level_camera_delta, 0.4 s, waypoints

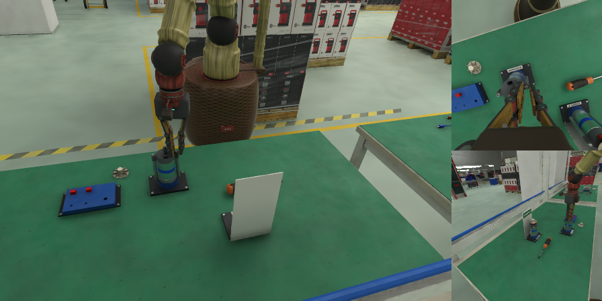R -131 528 705, 0 100 0, 100 0 4, 14. Base. Camera 677, 3 60 80, 100 -4 0

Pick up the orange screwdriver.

R500489500500500500499
